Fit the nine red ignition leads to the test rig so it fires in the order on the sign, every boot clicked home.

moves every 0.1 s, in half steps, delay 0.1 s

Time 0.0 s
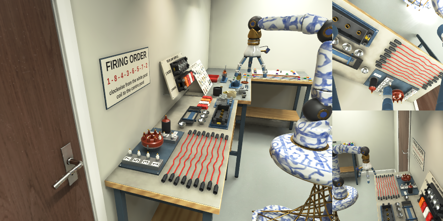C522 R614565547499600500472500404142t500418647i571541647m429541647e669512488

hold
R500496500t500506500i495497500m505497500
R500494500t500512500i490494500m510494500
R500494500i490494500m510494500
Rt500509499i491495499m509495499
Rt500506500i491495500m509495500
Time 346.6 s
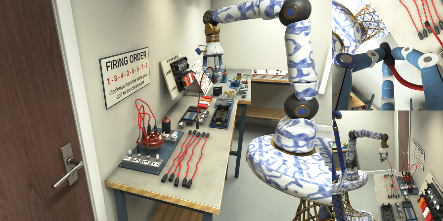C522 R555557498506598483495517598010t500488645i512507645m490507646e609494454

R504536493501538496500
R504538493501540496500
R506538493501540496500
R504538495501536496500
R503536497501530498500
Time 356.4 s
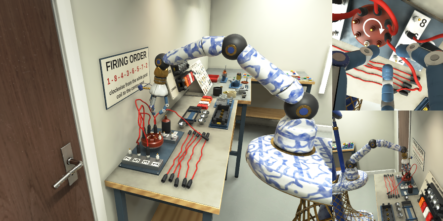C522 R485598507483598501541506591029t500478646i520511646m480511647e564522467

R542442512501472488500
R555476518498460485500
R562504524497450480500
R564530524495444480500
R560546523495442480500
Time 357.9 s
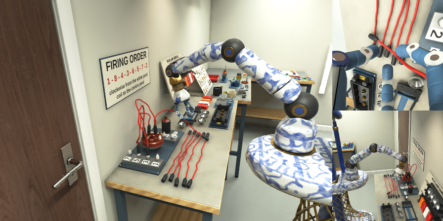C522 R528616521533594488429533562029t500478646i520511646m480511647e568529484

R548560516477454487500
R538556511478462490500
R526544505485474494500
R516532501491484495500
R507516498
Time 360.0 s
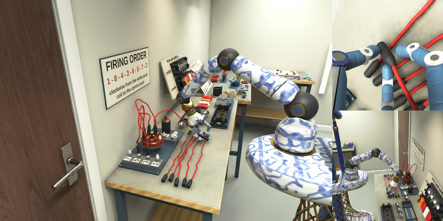C522 R549647523545588489415547524029t500478646i520511646m480511647e567538492

Rt500504500i496498500m504497500
hold
Rt500504500m505497500
Rt500504500i496498500m505498500
Rt500504500i496498500m505498500
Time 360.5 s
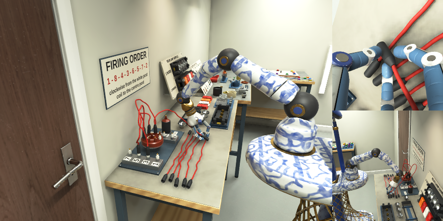C522 R549647523545588489415547524020t500482646i516509646m484509647e567538492

Rt500504500m505497499
Rt500501500i499500500m502499499
Rt500511494i485492491m515491490
Rt500522487i472484480m528484479
Rt500529480i465480469m535480468
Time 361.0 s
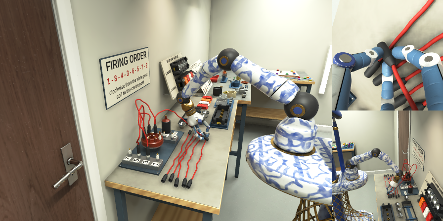C522 R549647523545588489415547524013t500485646i513508646m488507646e567538492

Ri466481471m534481470
Rt500527482
hold
hold
R500494500
R500482500
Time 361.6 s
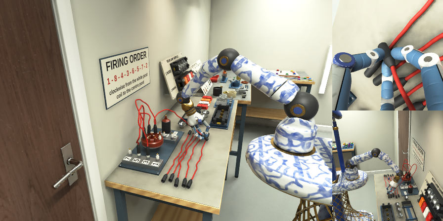C522 R549647523545588489415547524011t500487645i513507645m489506645e567538492

R497462497501502504500
R491442493504504509500
R480422484507506519500
R466414474509508526500
R452410464510512530500
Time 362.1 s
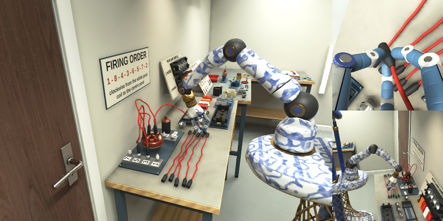C522 R546633520536593491411537528011t500487645i513507645m489506645e571528488

R444412457512512532500
R438414453511512534500m534482471
R436414453511514534500
R432414456510514530500
R427418458509516527500
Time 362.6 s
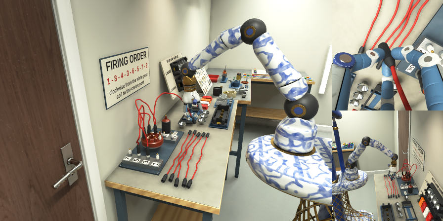C522 R530611509507600499409507540011t500487645i513507645m489506645e583509474

R424422462506516523500
R422422465505516520500
R420424467505516518500
R418426466503518518500
R414428467503518518500
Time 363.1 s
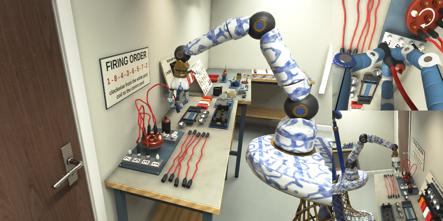C522 R509590500488599505416487553011t500487645i513507645m489506645e586504465

R411434470503518518500
R405446477503520518500
R399458484501522519500
R393470488501524519500
R391478490498526520500t500526483i467481471m534483472
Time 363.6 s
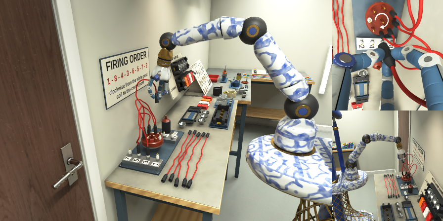C522 R484576494475596510430475567011t500487645i513507645m489506645e578508462

R394488478498526520500
R400496463497528518500
R415504440496528515500
R428516423492528512500
R447530416493524509500
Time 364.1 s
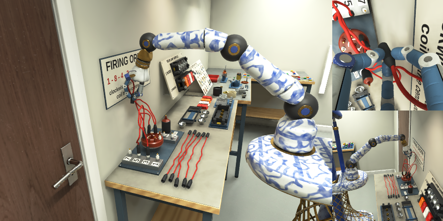C522 R459574484464592514453469583011t500487645i513507645m489506645e561522458

R461548418493516502500
R473566434495508496500
R480580453495504495500
R489584472498502493500
R495578488498500493500
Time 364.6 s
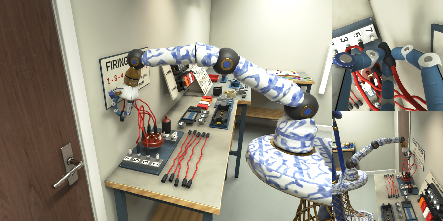C522 R450589467467593513462474589011t500487645i513507645m489506645e552533450

R499558498497500495500
R498538501
R500518500
hold
hold
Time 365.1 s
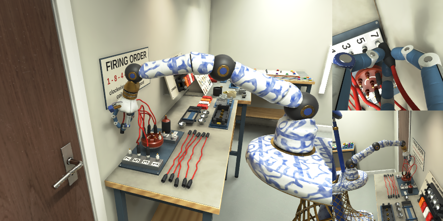C522 R450601466470595512462476589011t500487645i513507645m489506645e549539449

hold
R499510502
R501522502501500498500
R503542505
R502556509502498499500
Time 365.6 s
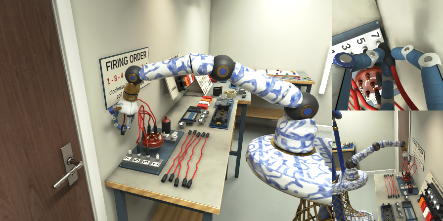C522 R450604466470595513462476589011t500487645i513507645m489506645e549539449

R505564518
R507564527502500499500
R510554536502502499500
R511542541503500497500i466481470m534484472
R512530539502500499500
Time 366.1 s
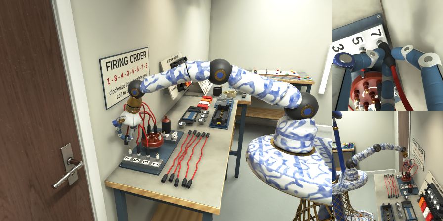C522 R451619472472595515461475589011t500487645i513507645m489506645e547543451

R511522534t500526482i467481471m533481470
R507514525
R504508516
R502504507
hold
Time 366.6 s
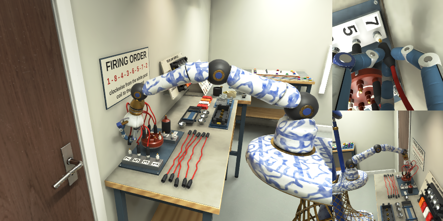C522 R454623479473595515461474588010t500487645i513507645m489506645e547544454

hold
hold
R498512501
R498522501
R498530501
R498528499
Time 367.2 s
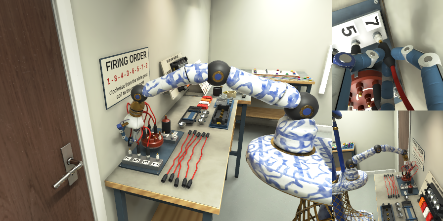C522 R453626479473595516461474588010t500487645i513507645m489506645e547545455

R499524498
R499520496497500503500
R498518493493500502500
R496512493491500502500
R496510491
